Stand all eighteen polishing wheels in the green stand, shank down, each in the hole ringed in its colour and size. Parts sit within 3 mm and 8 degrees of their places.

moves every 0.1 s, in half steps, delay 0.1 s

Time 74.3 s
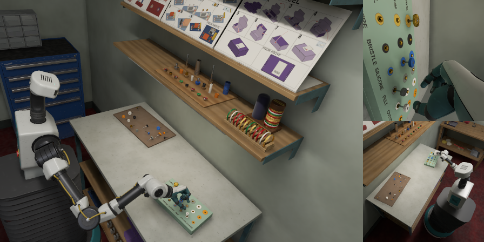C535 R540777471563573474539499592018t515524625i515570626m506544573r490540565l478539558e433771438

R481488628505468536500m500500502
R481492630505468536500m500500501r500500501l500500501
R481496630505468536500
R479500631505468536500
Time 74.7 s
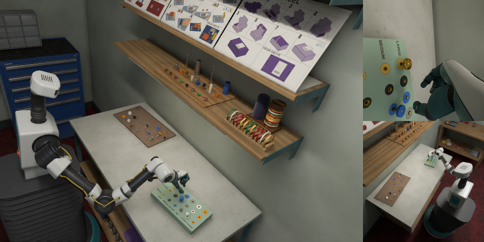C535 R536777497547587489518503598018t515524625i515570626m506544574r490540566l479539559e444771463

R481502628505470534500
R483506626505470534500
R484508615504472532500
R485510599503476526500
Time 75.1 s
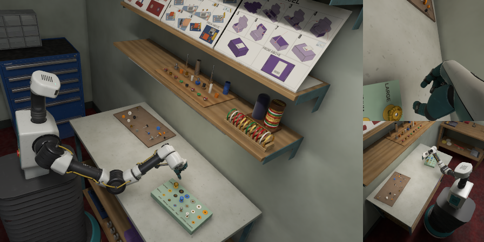C535 R533780522527596499496502600018t515524625i515570626m506544574r490540566l479539560e451760486

R488510572504484518500
R491510545502490512500
R494504520
R495500507
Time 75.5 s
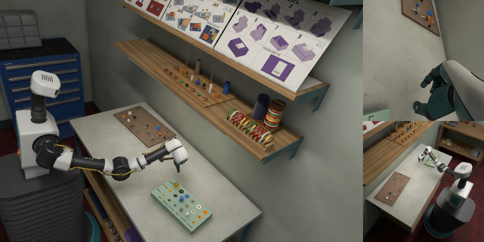C535 R531782532517598503488499599018t515524625i515570626m506544574r490540566l479539560e453752494

hold
hold
hold
B500502505
B499509518
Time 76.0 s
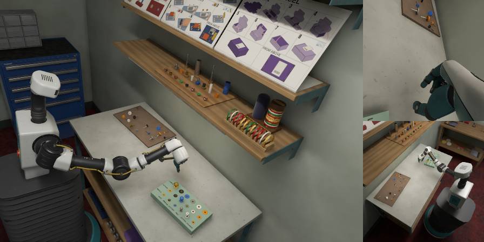C535 R531782533518598503488499599018t515524625i515570626m506544574r490540566l479539560e453753495

B498517536
B496525551
B496529559
B496529560
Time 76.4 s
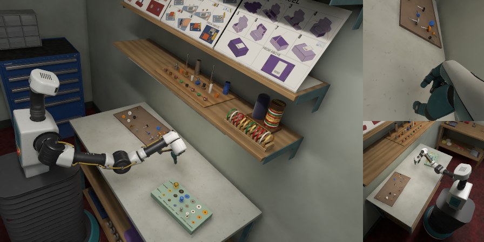C535 R524782555517598505479499598018t515524625i515570626m506544574r490540566l479539560e450753510

B496525552
B497518538
B499509519
B501505513
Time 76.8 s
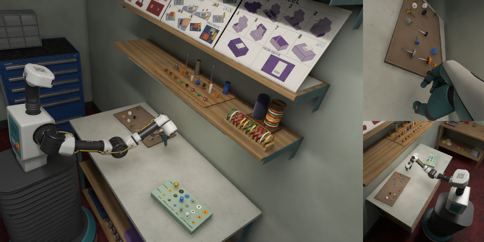C535 R507782592517598507464500593018t515524625i515570626m506544574r490540566l479539560e441753535

B504510523
B506519540
B507526554
R488492511 B508529560
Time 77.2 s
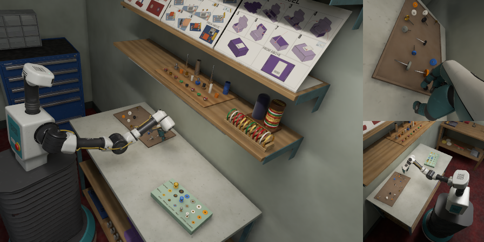C535 R499783611515598509456499590018t515524625i515570626m506544574r490540566l479539560e436752553

B508527557
B507522547
B504514530
hold
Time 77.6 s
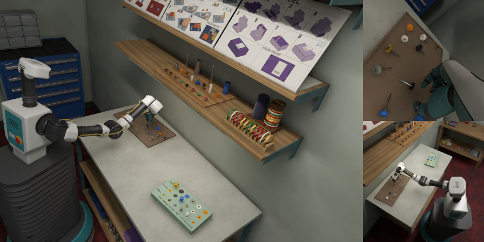C535 R478782644515598510443500582018t515524625i515570626m506544574r490540566l479539560e427753573

hold
hold
hold
hold
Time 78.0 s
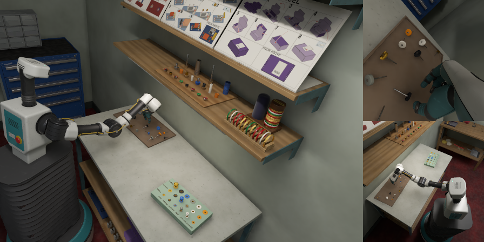C535 R476782646514598511442499581018t515524625i515570626m506544574r490540566l479539560e426752576

hold
hold
hold
hold
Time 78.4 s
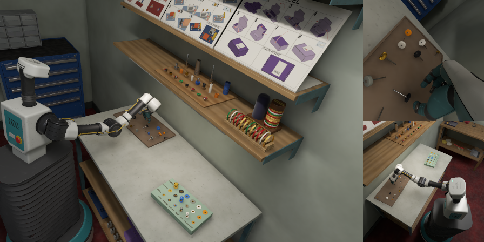C535 R475782647514598511442499581018t515524625i515570626m506544574r490540566l479539560e426752576

hold
hold
R498516498
R498536498
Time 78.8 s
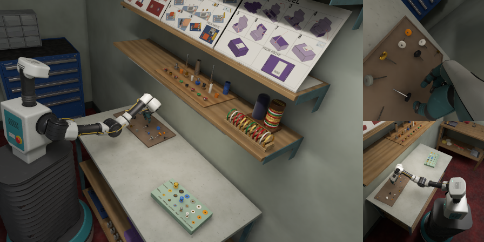C535 R476782647514598511442499581018t515524625i515570626m506544574r490540566l479539560e426752576

R498550498498500500500
R498546500
R498534500
R498520498
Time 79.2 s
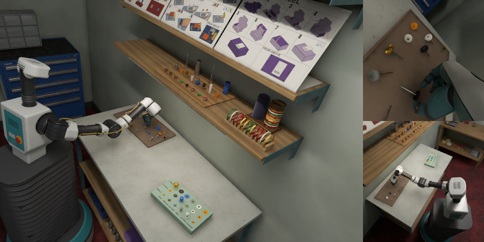C535 R476793647514599510442500581018t515524625i515570626m506544574r490540566l479539560e425754575

R495508497
hold
hold
R498494498
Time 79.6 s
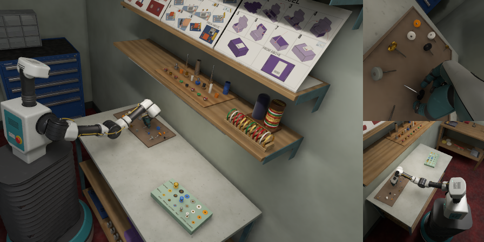C535 R476794647514599510442500581018t515524625i515570626m506544574r490540566l479539560e425755575

hold
hold
Rt500506500i500494500
hold
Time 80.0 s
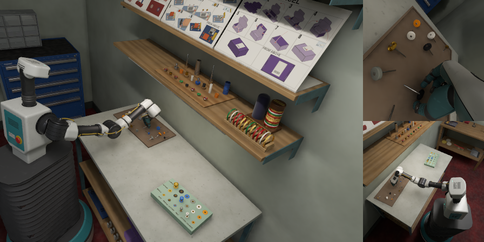C535 R476794647514599510442500581016t515525625i515569626m506544574r490540566l479539560e425755575

Rt500506500i500493500
Rt500505500i500493500
Rt500502500i500493500
Rt500504499i500494498m500500499r500500499l500500499
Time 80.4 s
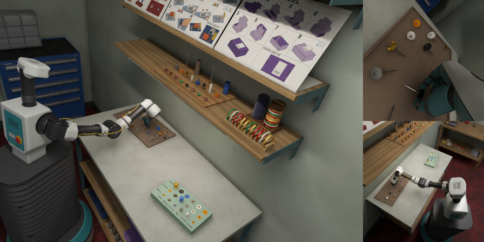C535 R476794647514599510442500581008t515530625i515563627m506544574r490540566l479539560e425755575

Rt501506498i501494497m500500497r500500497l500500497
Rt501507498
R497486496t501506498m500500497r500500497l501500497
R500466490498502498500m500500497r500500497l501501498
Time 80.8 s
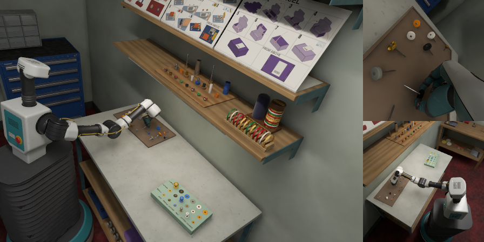C535 R476794647514599510442500581008t515530625i515562625m506544572r490540563l478539557e425755575

R508448470495512497500
R522440438491526494500m500500497r499501498l500501499
R535446409484538493500
R541454392482544491500
